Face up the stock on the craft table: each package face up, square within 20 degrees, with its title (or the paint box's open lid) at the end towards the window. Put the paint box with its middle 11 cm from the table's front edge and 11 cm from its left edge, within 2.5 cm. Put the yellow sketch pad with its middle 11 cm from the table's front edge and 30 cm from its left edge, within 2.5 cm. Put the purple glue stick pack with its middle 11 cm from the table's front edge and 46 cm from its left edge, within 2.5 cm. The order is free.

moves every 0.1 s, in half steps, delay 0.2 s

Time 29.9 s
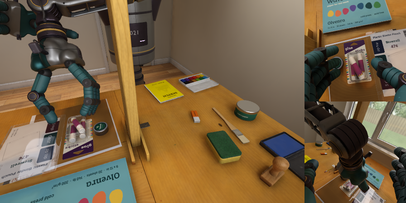C534 R399521400579507439445465425202t500381732i537616735m500616735r463616735e328405475 L427577357520581444402512483088t500559732i537444735m500444735r463443735e508488456

L502514504501504503500
L504524505
L503528502499502502500
L502528501
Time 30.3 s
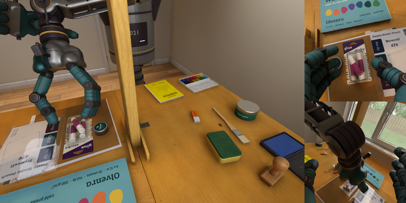C534 R399521400579507439445465425202t500381732i537616735m500616735r463616735e328405475 L427580358518581444402511484088t500559732i537444735m500444735r463443735e509488456

L502528501
L502526504
L502524504
L501514503
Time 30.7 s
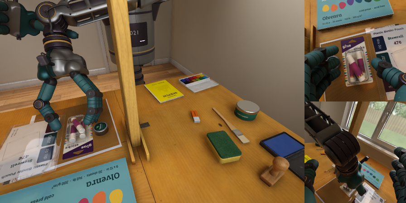C534 R399521400579507439445465425202t500381732i537616735m500616735r463616735e328405475 L427587357518581444402511485088t500559732i537444735m500444735r463443735e509491457

L501504503
hold
hold
hold
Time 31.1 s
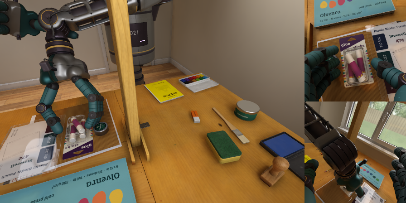C534 R399521400579507439445465425202t500381732i537616735m500616735r463616735e328405475 L427590358518581444402511485088t500559732i537444735m500444735r463443735e508493458

hold
hold
L502494501
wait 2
L501496503
hold
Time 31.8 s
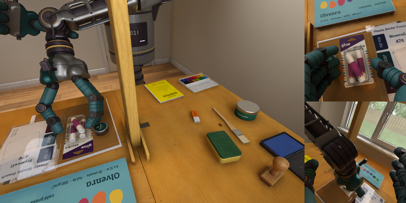C534 R399521400579507439445465425202t500381732i537616735m500616735r463616735e328405475 L427590357517581444402511485088t500559732i537444735m500444735r463443735e509493458

Lt500497500i500503500m500503500r500504500
L501496503t500491500i500509500m500509500r500509500
Lt500488500i500512500m500512500r500512500
Lt500488500i500512500m500512500r500512500
Lt500488500i500512500m500512500r500513500
Lt500488500i500512500m500512500r500513500
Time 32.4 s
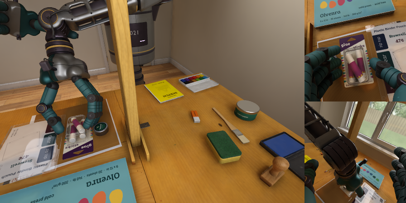C534 R399521400579507439445465425202t500381732i537616735m500616735r463616735e328405475 L427590357517581444402511485074t500553732i537451735m500451735r463451735e508493458

Lt500499500i500499500m500501500r500500499
Lt500496498i500498499m500503498r500501498
Lt500492497i500499499m500505498r500503498
Lt500490497i500503499m500507498r500504499
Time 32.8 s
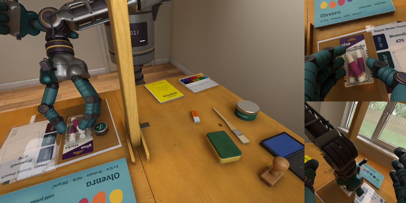C534 R399521400579507439445465425202t500381732i537616735m500616735r463616735e328405475 L427590357518581444402511485060t500546733i537463735m500457736r463460736e508493458

hold
Lt500490498i500503499m500509498r500506499
L501494503
L501484503i500502500m500510498e496506502
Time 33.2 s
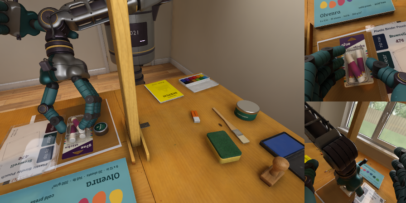C534 R399521400579507439445465425202t500381732i537616735m500616735r463616735e328405475 L427590357518581444402511485060t500544731i537462734m500456735r463459734e508493458

L501472503e500498500
L503460502
L502456501
L501462503
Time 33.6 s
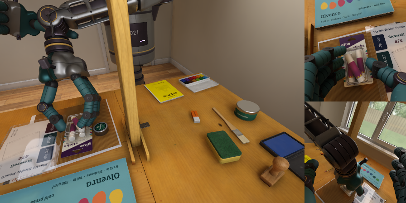C534 R399521400579507439445465424202t500381732i537616735m500616735r463616735e328405475 L427588358517581444402510485059t500543731i537465733m500456735r463462734e509493458

L501472503
L502484501
hold
L501496503
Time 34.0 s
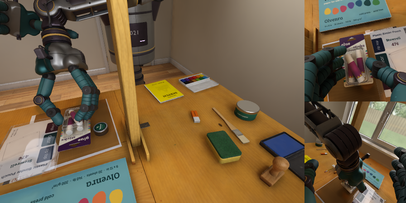C534 R399521400579507439445465424202t500381732i537616735m500616735r463616735e328405475 L427581358517581444402510485059t500543731i537465733m500456735r463462734e511489457

hold
hold
L502496516
L503496533e510522507
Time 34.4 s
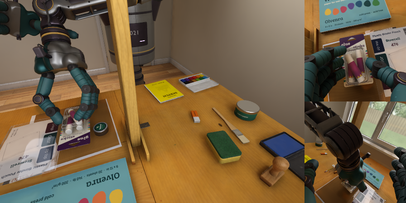C534 R399521400579507439445465425202t500381732i537616735m500616735r463616735e328405475 L427580357517581444402511485059t500543731i537465733m500456735r463462734e510489457

L505498558e523550515
L508498579e527574525
L508498565m500511497r500502500e517562521
L504498531
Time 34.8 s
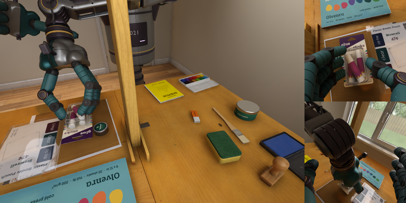C534 R399521400579507439445465424202t500381732i537616735m500616735r463616735e328405475 L427580366517581444402510485059t500543731i537465733m500456735r463462734e514493458

hold
hold
hold
L502494504498498499500
